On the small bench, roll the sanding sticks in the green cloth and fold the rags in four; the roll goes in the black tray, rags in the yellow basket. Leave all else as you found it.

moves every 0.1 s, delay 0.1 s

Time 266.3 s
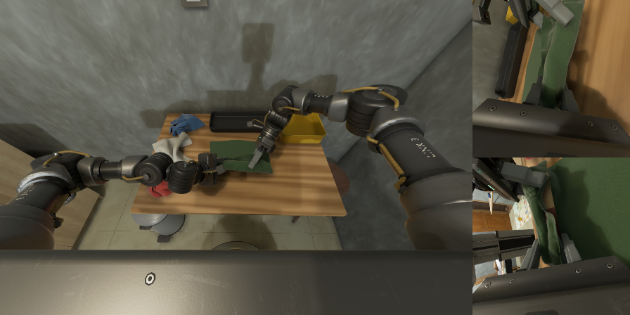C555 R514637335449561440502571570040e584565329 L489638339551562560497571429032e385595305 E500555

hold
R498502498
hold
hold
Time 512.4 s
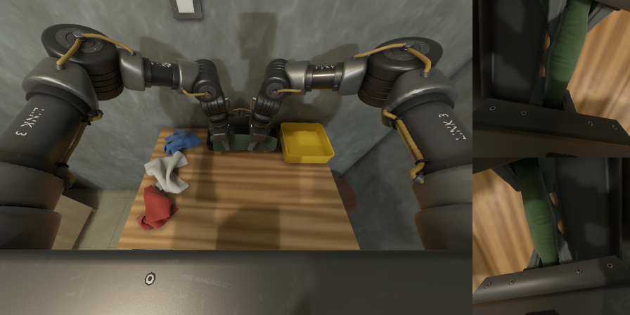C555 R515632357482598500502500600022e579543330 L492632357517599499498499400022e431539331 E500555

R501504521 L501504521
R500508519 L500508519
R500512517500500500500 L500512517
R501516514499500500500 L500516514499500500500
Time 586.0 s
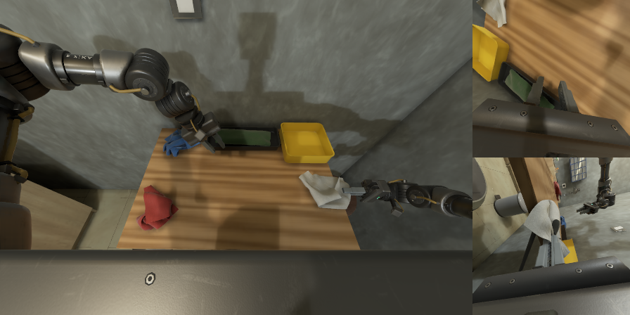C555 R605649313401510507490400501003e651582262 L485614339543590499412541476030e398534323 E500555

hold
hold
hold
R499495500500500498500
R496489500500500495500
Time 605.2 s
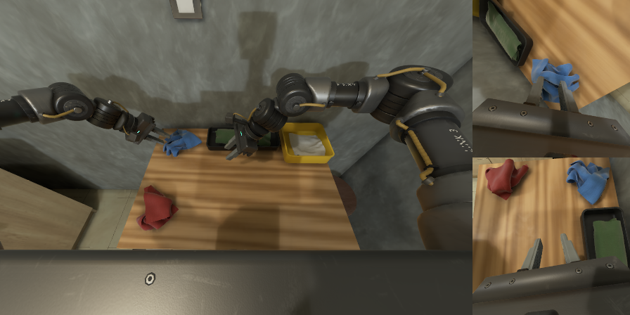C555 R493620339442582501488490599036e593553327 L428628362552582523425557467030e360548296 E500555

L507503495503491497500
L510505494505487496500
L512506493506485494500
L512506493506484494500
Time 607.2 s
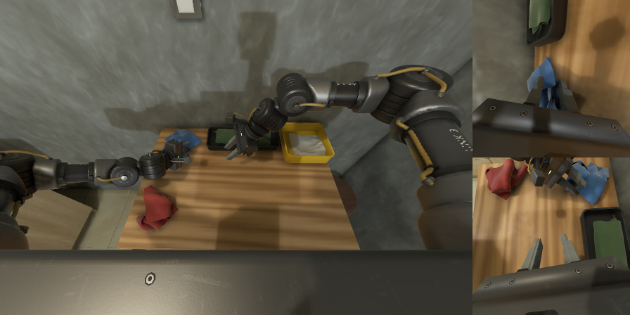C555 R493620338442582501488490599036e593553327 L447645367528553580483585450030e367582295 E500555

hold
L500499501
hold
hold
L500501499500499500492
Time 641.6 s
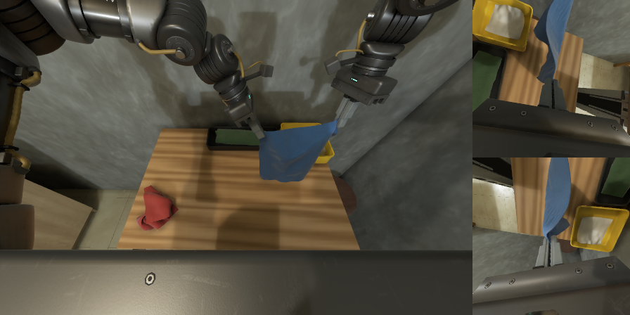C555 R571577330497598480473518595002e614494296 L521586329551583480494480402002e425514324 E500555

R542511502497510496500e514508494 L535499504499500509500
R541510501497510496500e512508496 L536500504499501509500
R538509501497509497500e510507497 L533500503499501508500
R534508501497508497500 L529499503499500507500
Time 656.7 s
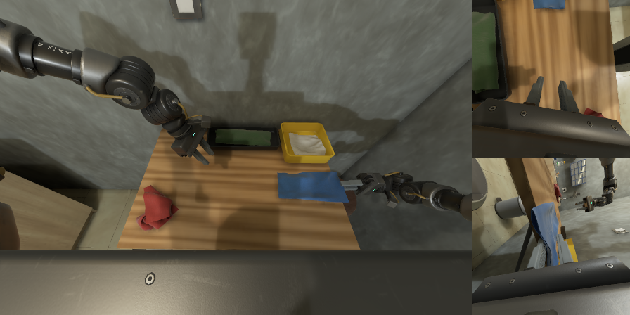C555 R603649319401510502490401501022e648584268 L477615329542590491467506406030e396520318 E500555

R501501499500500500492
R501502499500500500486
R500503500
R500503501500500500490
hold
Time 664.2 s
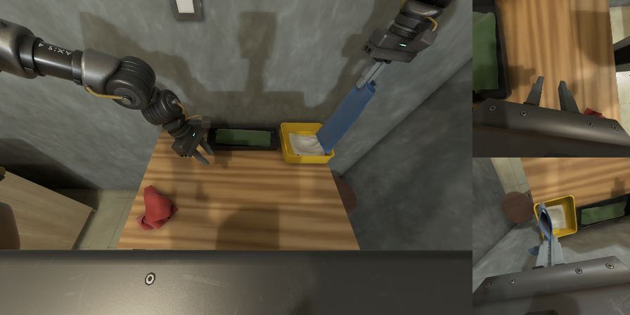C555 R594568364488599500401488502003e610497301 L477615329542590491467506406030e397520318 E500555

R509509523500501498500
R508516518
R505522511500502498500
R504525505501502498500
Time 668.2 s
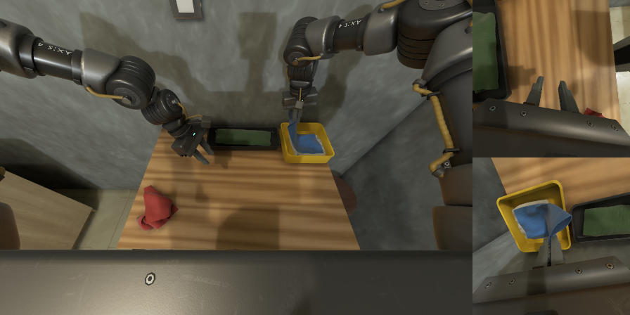C555 R560613373521598499402521503003e577520326 L477615329542590491467506406030e396520318 E500555

R480501499500500496500
R479501500500500496500
R480501499500499497500
R485500500500500498500
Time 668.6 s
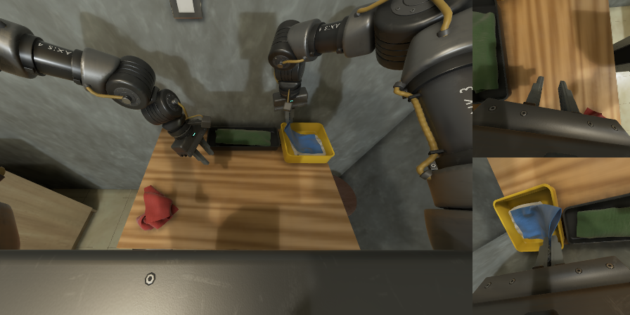C555 R554613373525597499403525502003e570521327 L477615329542590491467506406030e397520318 E500555

R491500499500500498500
R499500500500500499500
R506501500500500501500
R513502500500500503500
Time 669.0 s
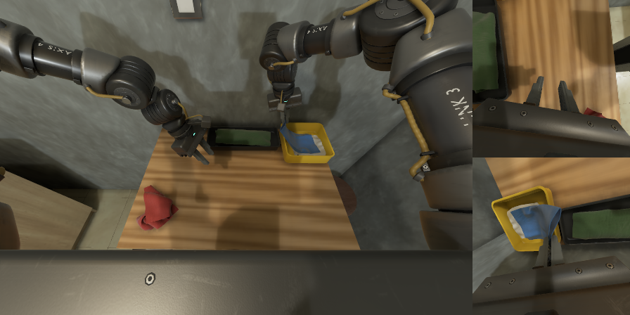C555 R551613373527596499404527502003e566522327 L478615329542590491467506406030e397520318 E500555

R517503500500500503500
R519504500500500503500e521497498
R518504500500500503500
R515503500500500503500
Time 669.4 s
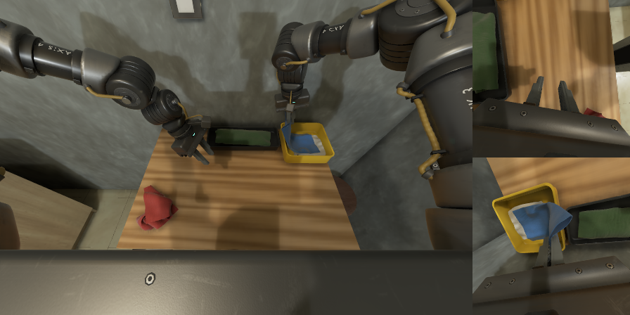C555 R558615373523597499403523502003e574521327 L477615329542590491467506406030e396520318 E500555

R510502500
R505501500500500501500
R502500499
hold
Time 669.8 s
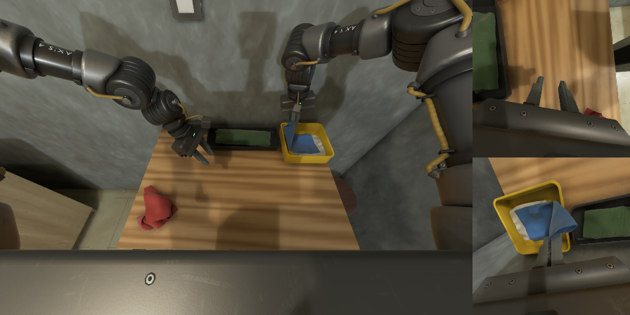C555 R561616373520598499402520502003e577522326 L477615329542590491467506406030e396520319 E500555

hold
hold
hold
hold
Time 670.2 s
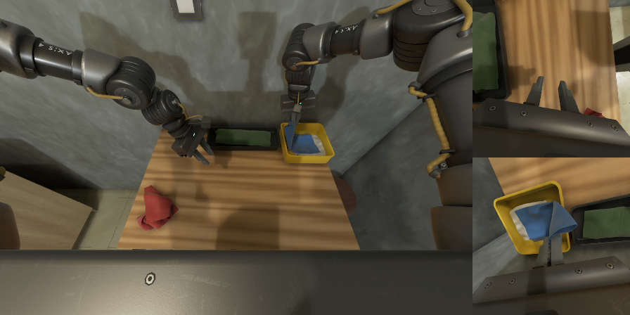C555 R561616372520598499402521502003e578522326 L477615329542590491467506406030e396520319 E500555

hold
hold
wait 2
R503501500500500502500
R505503500500500504500
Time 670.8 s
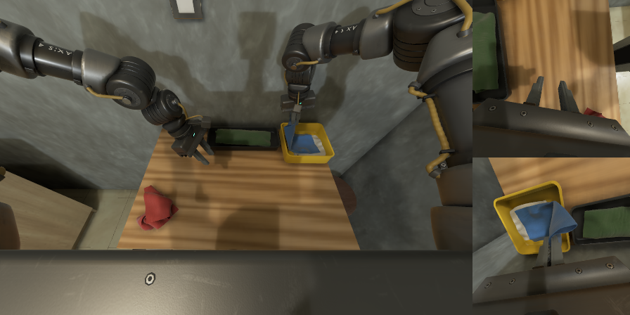C555 R561616372521598499402521502003e578522326 L477615329542590491467506406030e397520319 E500555

R510506500500500507500
R514508500500500510500e536512496
R518509499501500512500e545514493
R518510499501500513500
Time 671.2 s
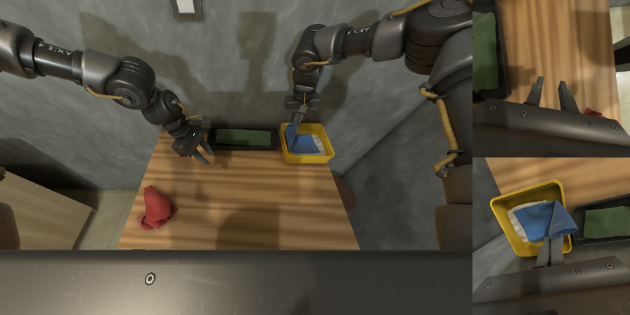C555 R564618373512599499401512502003e586523325 L478615329542590491467506406030e397520319 E500555

R518510499500500513500
R517510499500500513500
R517511500500499513500
R517511500500499512500
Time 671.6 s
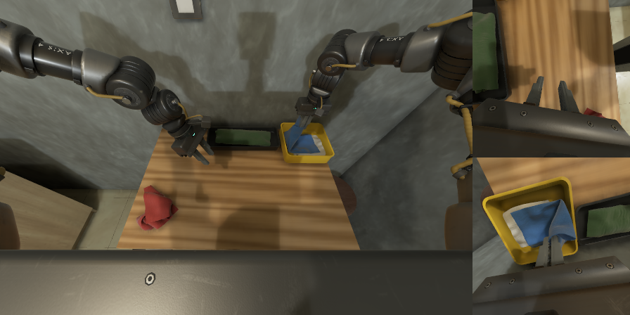C555 R571622372495600500400495502003e602529321 L477615329542590491467506406030e396520319 E500555

R517511500500499512500
R517511499501500512500
R516511499501500511500
R515513499500499511500
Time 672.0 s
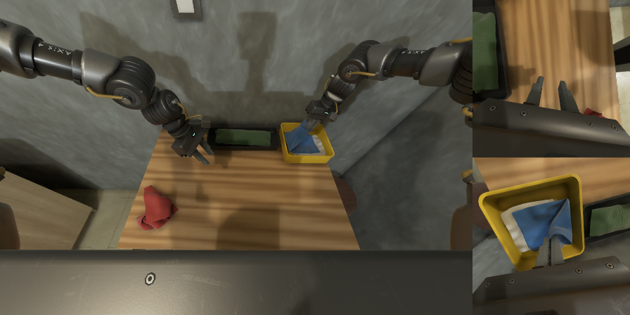C555 R578626372478598500402478501003e613534317 L477615329542590491467506406030e396520318 E500555

R514515500500499511500
R512516500500499511500
R511515500500499509500
R509513499500499508500
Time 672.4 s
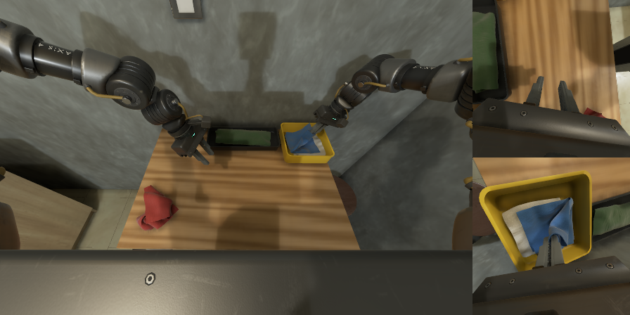C555 R584633372463593500407463500003e620543313 L477615329542590491467506406030e396520318 E500555

R507509499500500506500
R504506500500500504500
hold
hold
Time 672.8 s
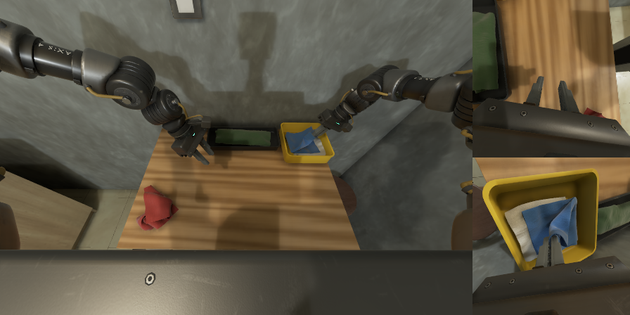C555 R586636372456590499410456499003e622546313 L477615329542590491467506406030e396520318 E500555

hold
hold
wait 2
R499498500502497500500
R498496500505494500500
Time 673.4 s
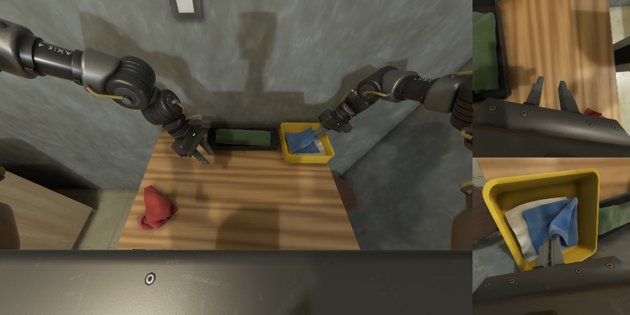C555 R587636372456590499410456499003e622546313 L477615329542590491467506406030e396520319 E500555

R497494500508490501500
R495493500510487501500
R495492500512485501500
R494492501512485501500
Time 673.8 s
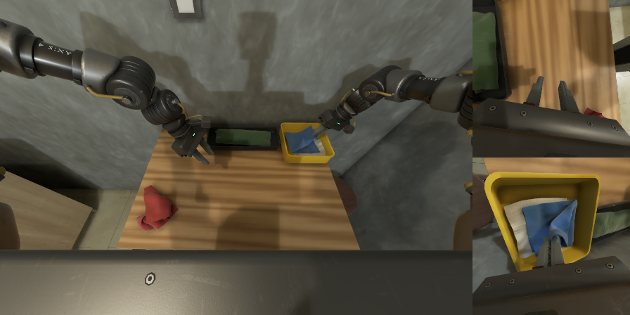C555 R586634372455589502411456484003e624544311 L477615329542590491467506406030e396520319 E500555

R495492501512485501500
R495492500511485501500e507499494
R495492500511485501500
R494492500512485501500
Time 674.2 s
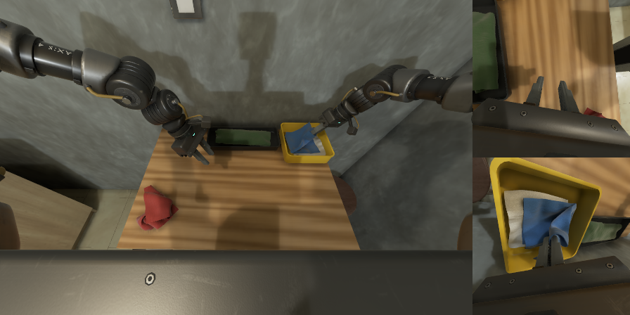C555 R583631372454588507418460459003e627542309 L477615329542590491467506406030e396520318 E500555

R495491500512485500500
R494491500512486500500
R496493500509488500500
R497496500507491501500
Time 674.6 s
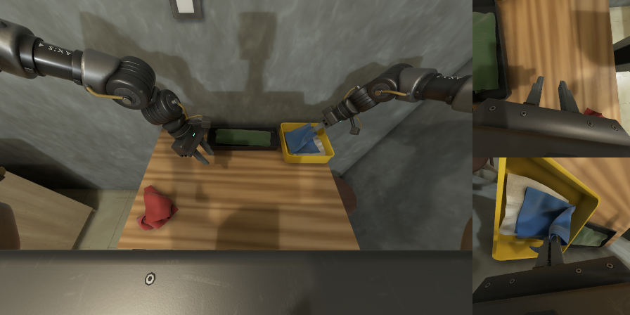C555 R581628373451587512428468438003e629541306 L477615329542590491467506406030e396520319 E500555

R498497500
R499499500501498500500
hold
hold
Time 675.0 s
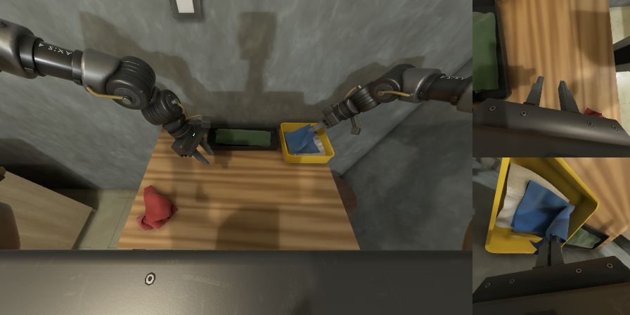C555 R580627372450586513434472430003e630541306 L477615329542590491467506406030e396520318 E500555

hold
hold
hold
hold
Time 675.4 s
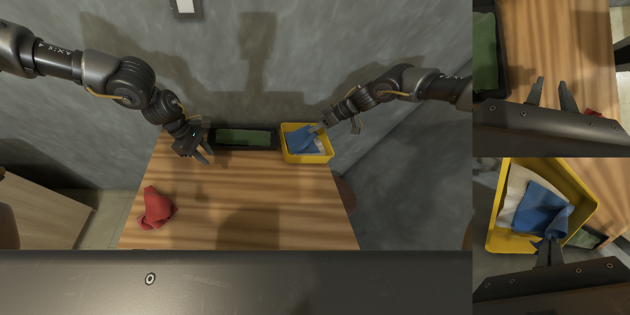C555 R580627373450586513434472430003e630540306 L477615329542590491467506406030e396520318 E500555

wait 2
R502502500500502502500
R505505499498504504500
R509509498496506507500
R512512498495508508500
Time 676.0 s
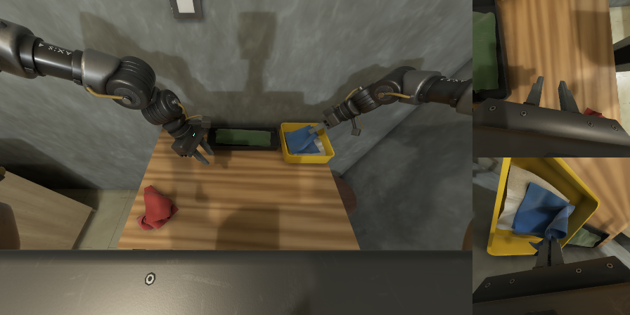C555 R582629372447584513432467434003e631543305 L477615329542590491467506406030e397520319 E500555

R513514498495510508500
R512514498494511508500
R508516498493511506500
R506517500491511504500
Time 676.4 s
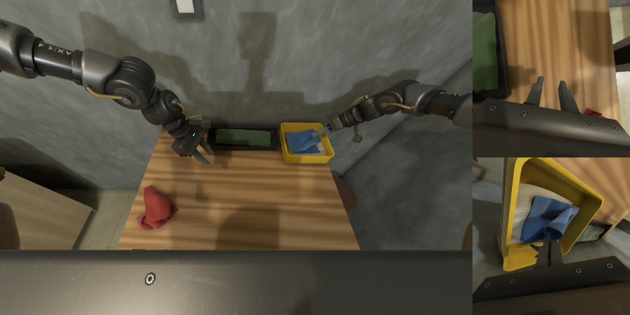C555 R587634372440579514428455447003e634550302 L477615329542590491467506406030e396520319 E500555

R503519501490511502500
R502518502491511500500
R500514501493508499500
R500508501495505499500
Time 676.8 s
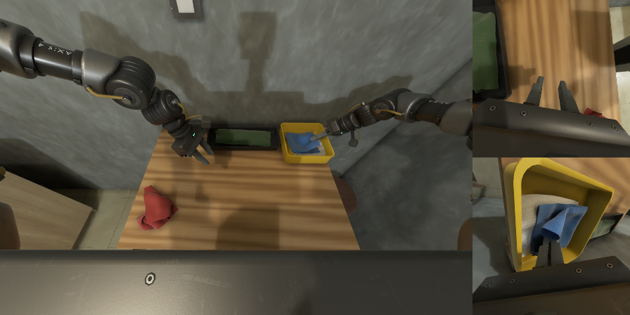C555 R588641372441579513423449462003e633554303 L477615329542590491467506406030e396520318 E500555

R500504500497503500500
hold
hold
hold
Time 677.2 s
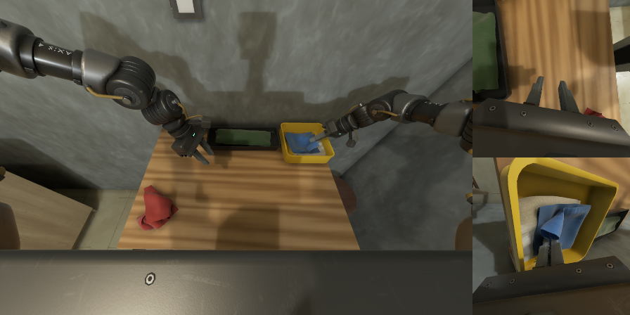C555 R587642372441580512422447467003e631555305 L477615329542590491467506406030e396520318 E500555

hold
R501501500496503499500
R503503500492506498500
R504504500489508497500
R503504500490508497510
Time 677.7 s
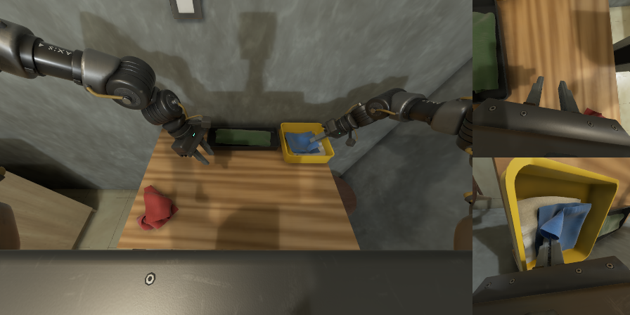C555 R588643372443582510419447475003e630555306 L477615329542590491467506406030e396520319 E500555

R502501500493506498508
R501499500497503499512
R502496500
R503495500
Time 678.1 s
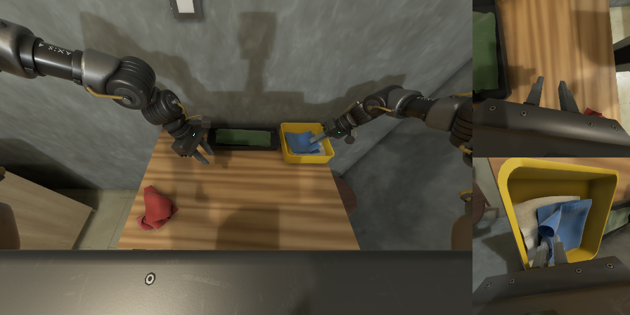C555 R589644372445583507417447485015e628555308 L477615329542590491467506406030e396520318 E500555

R507490499
R509486499500500500515
R510480498500500498500
R509477496499501496500
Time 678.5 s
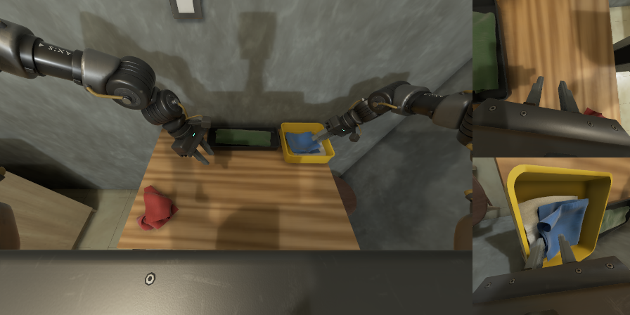C555 R592638372446584507416447485030e629551307 L477615329542590491467506406030e396520318 E500555

R503475494497502493500
R496477492496504490500
R491477491496504487500
R490478490496505486500
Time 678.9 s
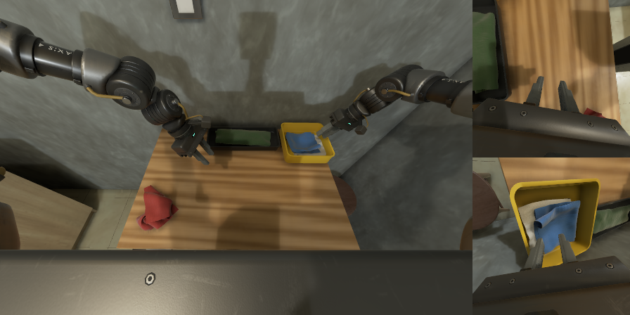C555 R592630369455589506411456490030e630545306 L477615329542590491467506406030e396520319 E500555

R490478490495505486500
R491479490495505487500
R492480491496504488500e486476507
R493483492496503490500
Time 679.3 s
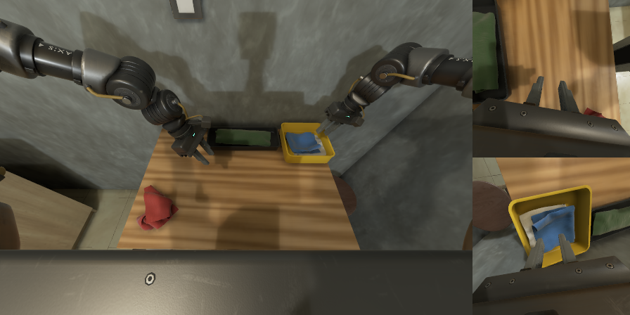C555 R589621366473596503404473499030e628536307 L477615329542590491467506406030e396520319 E500555

R495487494497502492500
R497492496498502495500
R499496498
hold
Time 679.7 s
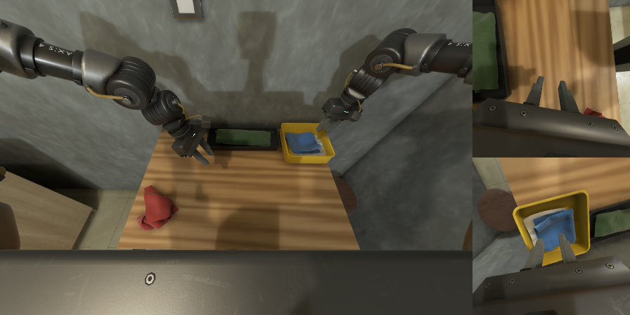C555 R587617363482598500402482503030e624529309 L478615329542590491467506406030e397520319 E500555

hold
hold
hold
R495500498499502501500 L495500499501501499500
R491499494498504502500 L489500497503503498500
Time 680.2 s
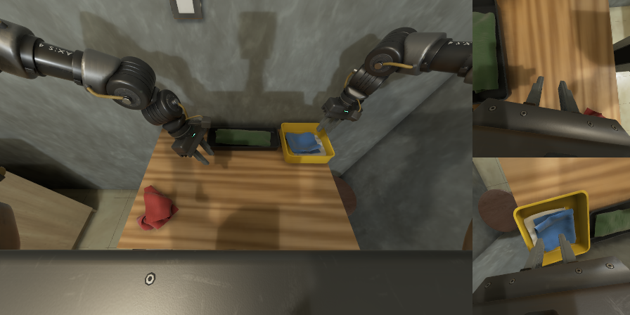C555 R587617363482598500402482503030e623529309 L477615329542590491467506406030e397520319 E500555

R482497488496508503500 L479500494506505497500
R475494484494512504500 L471499492508508496500e459512480
R470494481492515505500 L466499491510509495500e452517474
R469494480491516506500 L464499491510510494500
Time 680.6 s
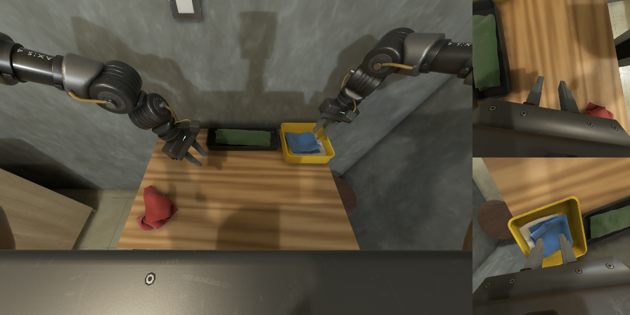C555 R579615359477597497404478516030e624530309 L468615327546589495460516410030e382524311 E500555

R469494480491516506500 L464499491511510494500e452520465
R470494480492515506500 L464499490510510495500e452522461
R469494480492515507500 L464500490510510495500e458520459
R468494480492516507500 L464500490510510495500
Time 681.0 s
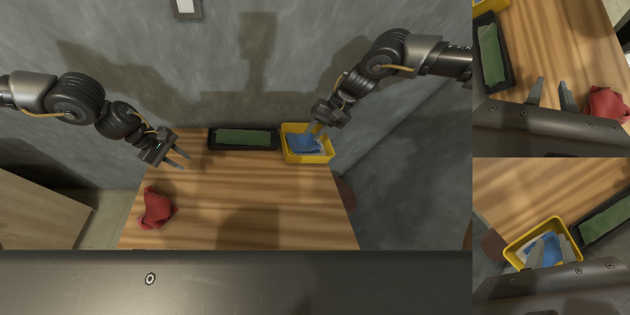C555 R569613352470595492410475537030e625532308 L456615323552586501451530418030e367530300 E500555

R467496481492516506500 L464499490511510494500
R466497481492516506500 L464499490511510494500e467522450
R464498481491516507500 L464500489510510495500e471525450
R463499481491516507500 L465501489510510495500e477521452
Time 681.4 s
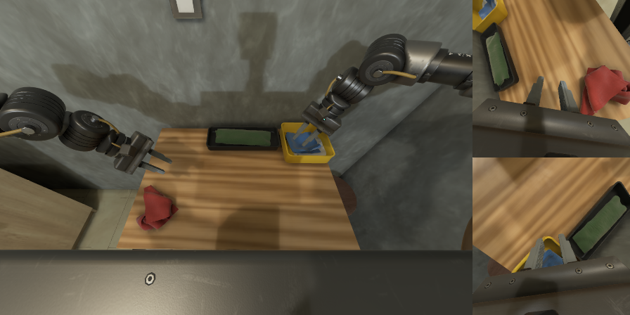C555 R554612343458590490425472560030e627537308 L440614319560580506443547433030e350540277 E500555

R462501481491515506500 L467502488510510495500
R461502481492515506500e496512505 L470504486510510495500
R460504482492516506500e496513506 L472507483510510495500
R460505482492516506500 L473509481511510494500
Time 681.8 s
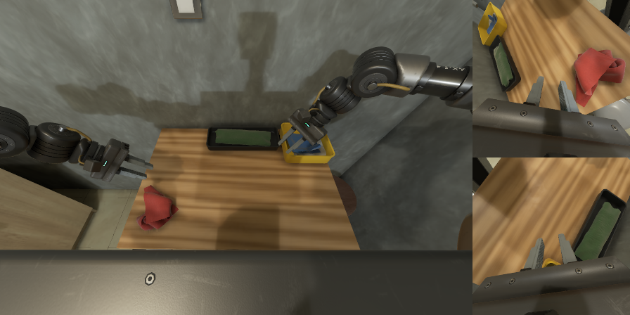C555 R540612337450586489440474576030e626541309 L428615315565575507439558446030e344545263 E500555

R458505481492516507500 L475511480511511494500
R458505481492515507500 L477514478510510495500
R459505482491516506500 L479515477510510495500
R460505483491516506500 L480516476510510495500
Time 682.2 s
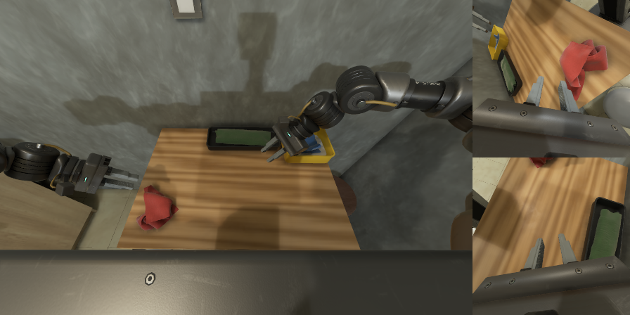C555 R524614330441580492460479589030e623548313 L419619307572569508438570464030e341552247 E500555

R460505482492516506500 L481517475511510495500
R459505482492515506500e481518512 L481517474511510495500
R463505484493514506500e478515512 L482515477510509495500
R468504487494512505500e481516510 L484513480508508496500e500498488
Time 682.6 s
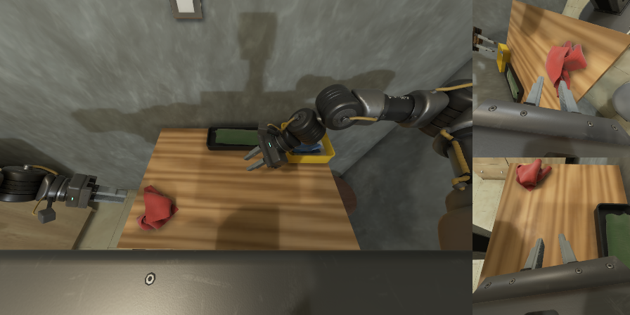C555 R508616323433575497482488598030e615556317 L411626297578562508440578484030e341556234 E500555

R478504490495509504500e485514506 L489509486505506497500
R486501494497506503500 L494506491503504498500
R494501497 L498503496
L499501498501501500500
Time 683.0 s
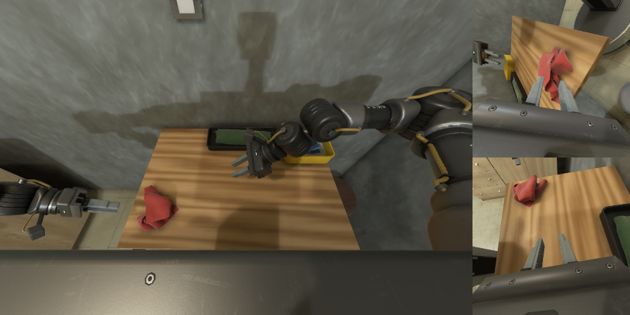C555 R498618319429571501495494600030e609561320 L406630291582557506443582495030e341556231 E500555

hold
hold
hold
L503501502500499500497
L505504504500497499500
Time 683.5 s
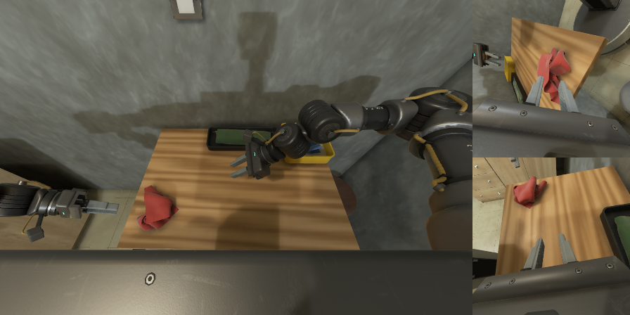C555 R497618318429570501496494600030e608561321 L405631290582557506443582497030e341556231 E500555

L509508506500494499500
L513511508500491498500
L516513510500490498500e499497507
L516513510500489498500e498497512
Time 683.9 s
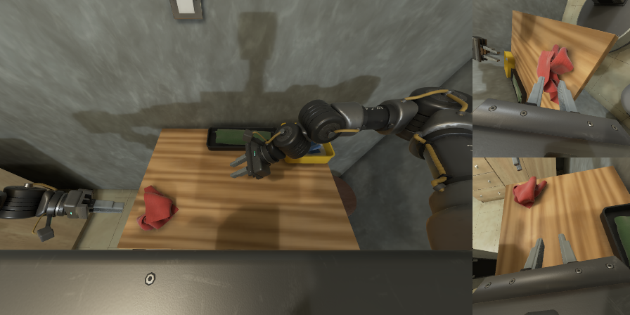C555 R497618318429570501496494600030e609561321 L409634293582556513445583492027e341556233 E500555

L517513511501489498500e499498514
L518512511501490498500
L519509509501493498500
L521506508500496499500
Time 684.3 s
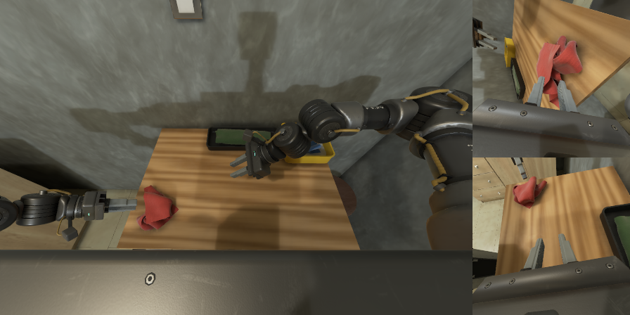C555 R497617318429570501496494600030e608561321 L415638297581554523448584486027e341555238 E500555

L520503507
L518502506
L513501504
L508501503500500500492
